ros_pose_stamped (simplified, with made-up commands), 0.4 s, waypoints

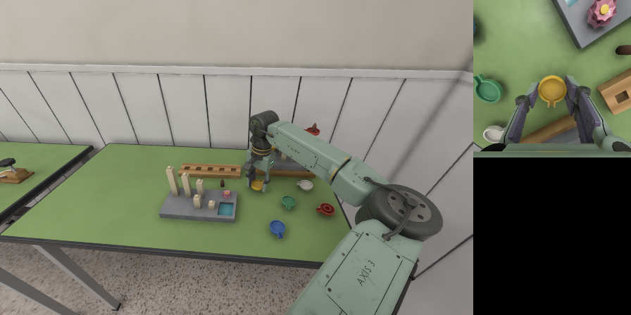R 735 -136 39, 0 0 -100, 70 72 0, 46. Base. Camera 243 -8 530, 80 -8 -59, -10 -100 0
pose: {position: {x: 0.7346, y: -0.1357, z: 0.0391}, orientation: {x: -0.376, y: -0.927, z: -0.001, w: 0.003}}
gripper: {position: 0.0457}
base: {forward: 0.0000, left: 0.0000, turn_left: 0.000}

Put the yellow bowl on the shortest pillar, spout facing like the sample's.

pose: {position: {x: 0.6907, y: -0.0447, z: 0.0878}, orientation: {x: -0.571, y: -0.821, z: 0.001, w: 0.003}}
gripper: {position: 0.0399}
base: {forward: -0.0001, left: 0.0000, turn_left: 0.000}
